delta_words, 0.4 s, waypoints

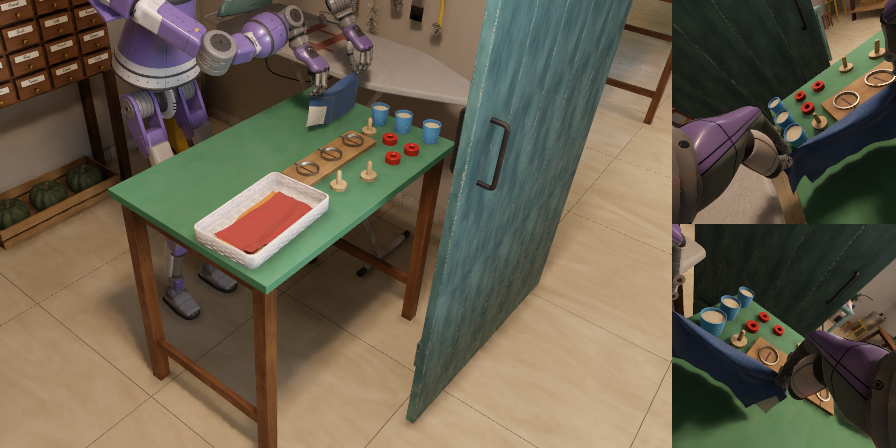R -14 897 1836, 0 100 0, 79 0 -62, 0, tips 12 52 119, 21 48 123, 2 56 125, -13 49 122. L 114 898 2000, 0 100 -1, -79 0 62, 0, tips 16 -42 123, 20 -56 126, 5 -54 125, -13 -49 122. Base. Camera 1853, 3 61 79, 100 -5 0

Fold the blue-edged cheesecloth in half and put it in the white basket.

R right 0t508525484i498483490m502487494r500500500 L right 0t505464479i499524488m500511494r500499500 B500500500
